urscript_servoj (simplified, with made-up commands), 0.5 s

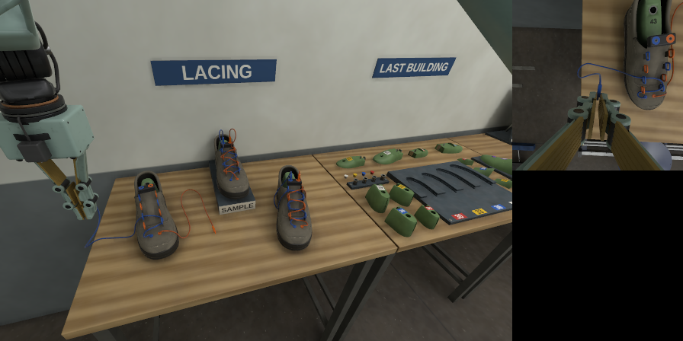R joints -29 45 83 1 51 35, 807 441 182, 1 2 -100, -10 -99 -2, 5. Torso joints 162. Camera 305 176 585, 79 -25 -56, -28 -96 3
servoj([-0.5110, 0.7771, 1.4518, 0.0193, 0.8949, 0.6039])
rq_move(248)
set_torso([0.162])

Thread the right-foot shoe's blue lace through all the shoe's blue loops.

servoj([-0.5305, 0.8602, 1.6002, 0.0009, 0.6816, 0.4470])
rq_move(255)
